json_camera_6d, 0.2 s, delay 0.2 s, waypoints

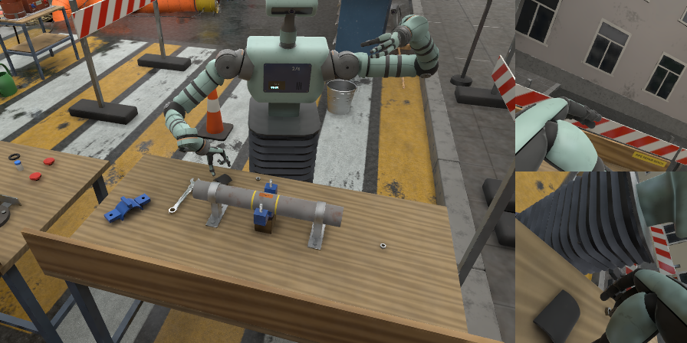R -142 -10 1477, 29 89 36, 71 -45 54, 45, tips 13 -1 104, 13 78 105, 5 37 62. L 340 -378 1153, -96 27 11, -6 -54 84, 81, tips 13 10 103, 18 -89 104, 3 -89 105. Base. Camera 1760, 0 -79 -61
{"right": {"position": [-0.142, -0.010, 1.477], "rotation": [-0.643, -0.101, 0.759, 0.710, -0.450, 0.541], "gripper": 0.045, "thumb": [0.013, -0.001, 0.104], "index": [0.013, 0.078, 0.105], "middle": [0.005, 0.037, 0.062]}, "left": {"position": [0.340, -0.378, 1.153], "rotation": [-0.287, -0.799, -0.528, -0.060, -0.535, 0.843], "gripper": 0.081, "thumb": [0.013, 0.010, 0.103], "index": [0.018, -0.089, 0.104], "middle": [0.003, -0.089, 0.105]}, "base": [0.000, 0.000, 0.000]}

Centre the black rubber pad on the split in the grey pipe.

{"right": {"position": [-0.142, 0.001, 1.488], "rotation": [-0.648, -0.099, 0.755, 0.708, -0.446, 0.548], "gripper": 0.045, "thumb": [0.013, -0.001, 0.104], "index": [0.013, 0.079, 0.105], "middle": [0.005, 0.037, 0.062]}, "left": {"position": [0.341, -0.378, 1.153], "rotation": [-0.288, -0.800, -0.527, -0.062, -0.533, 0.844], "gripper": 0.081, "thumb": [0.013, 0.010, 0.103], "index": [0.018, -0.089, 0.104], "middle": [0.003, -0.089, 0.105]}, "base": [0.000, 0.000, 0.001]}
